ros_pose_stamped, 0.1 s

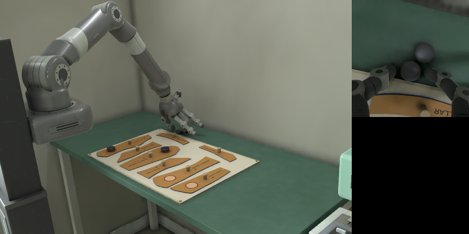R 714 254 25, 35 8 -93, 27 -96 1, 50, tips 0 -38 176, 30 125 157, 0 35 178, -30 125 157. Base. Camera -289 -1217 660, 53 79 -31, 81 -58 -8
pose: {position: {x: 0.7141, y: 0.2542, z: 0.0253}, orientation: {x: -0.974, y: -0.133, z: -0.181, w: 0.018}}
gripper: {position: 0.0497}
thumb: {thumb_x: 0.0000, thumb_y: -0.0376, thumb_z: 0.1758}
index: {index_x: 0.0303, index_y: 0.1250, index_z: 0.1566}
middle: {middle_x: 0.0000, middle_y: 0.0354, middle_z: 0.1781}
ring: {ring_x: -0.0303, ring_y: 0.1248, ring_z: 0.1570}
base: {forward: 0.0000, left: 0.0000, turn_left: 0.000}

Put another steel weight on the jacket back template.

pose: {position: {x: 0.7141, y: 0.2540, z: 0.0195}, orientation: {x: -0.974, y: -0.133, z: -0.182, w: 0.018}}
gripper: {position: 0.0313}
thumb: {thumb_x: 0.0000, thumb_y: -0.0299, thumb_z: 0.1758}
index: {index_x: 0.0303, index_y: 0.1251, index_z: 0.1564}
middle: {middle_x: 0.0000, middle_y: 0.0275, middle_z: 0.1781}
ring: {ring_x: -0.0303, ring_y: 0.1243, ring_z: 0.1573}
